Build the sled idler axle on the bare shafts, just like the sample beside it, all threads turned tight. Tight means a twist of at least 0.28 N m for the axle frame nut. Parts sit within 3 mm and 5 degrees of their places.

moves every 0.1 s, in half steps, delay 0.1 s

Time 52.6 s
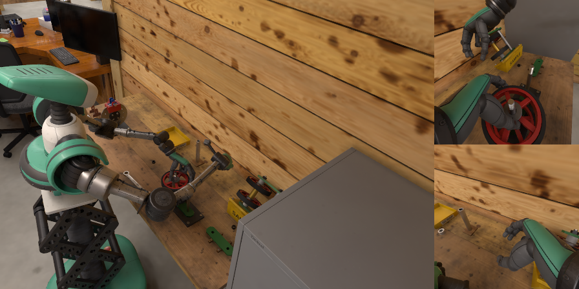C538 R518754536464586535570501571044t515517624i524576626m506576625r490540566l479539559e467712435 L477769522500586449400500500079t515502625i523407625m506408625r490457556l478458551e375743581

R462498477 L498496499t501487502i500507501m500507500
R457498474 Lt500501500i500499500m500499500
R462498477 Lt500501500i500499500m500499500
R475500487 Lt501501500i500498500m500499500
L499494502t501501500i500498500m500499500
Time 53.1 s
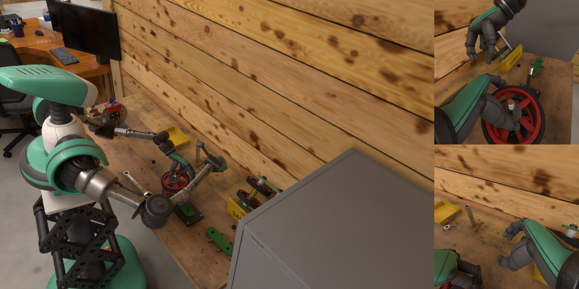C538 R509754531464587535570500571044t515517624i524576626m506576625r490540566l479539559e464712425 L477768522500586449400500500084t513505624i523405625m506406625r490457556l478458551e375743581

L498480503t501505499i500494500m500494500r500501501l500501501
L499466506t501506499i500493500m500486500r500502504l501502504
L500458516i500493499m500489500l500501503
L500458528t501503499i500496499m500495500r500501507l501502505
R500498500 L500464539l500500503
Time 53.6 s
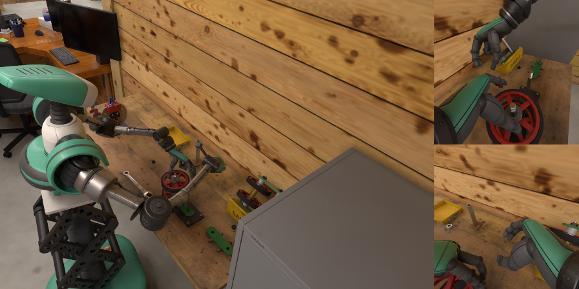C538 R509754531464586535570501571044t515517624i524576626m506576625r490540566l479539559e464712425 L476761524500586449400500499096t515511623i523396625m506393625r490459560l478459554e376741583

L499466544r500500504l500500503
L499454537r500500502l500500502
L500438523r500500502
L500440512
L501452503l501500501
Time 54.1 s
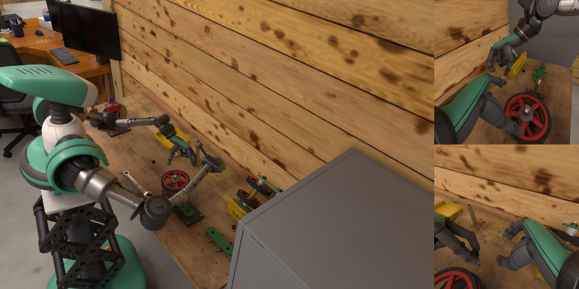C538 R509754531464586535570501571044t515517624i524576626m506576625r490540566l479539559e464712425 L476748533500586449400500499096t515512623i523395625m506394625r490460566l478460558e378736588

L498472499
L498490499l500501501
hold
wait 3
L502500501
L502502501
